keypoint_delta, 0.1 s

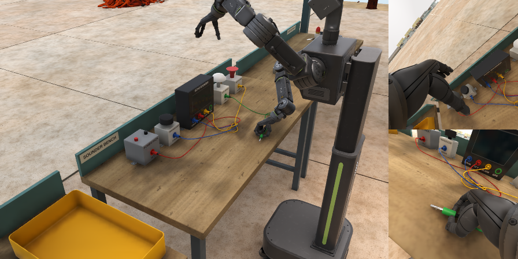R 318 969 1558, -17 91 -37, -91 0 42, 3, tips 14 27 90, 15 49 92, 5 37 57, -8 34 52, -17 33 47. L 53 437 1573, 0 100 0, 84 0 -55, 81, tips 13 10 103, 18 -89 104, 3 -90 105, -11 -90 102, -24 -88 86. Base. Camera 973, -2 50 86, 100 3 0

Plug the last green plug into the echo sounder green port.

R500483500495501502504500499t501508497i502491496m500500499r500500498l500500499 L500500500 B500500500
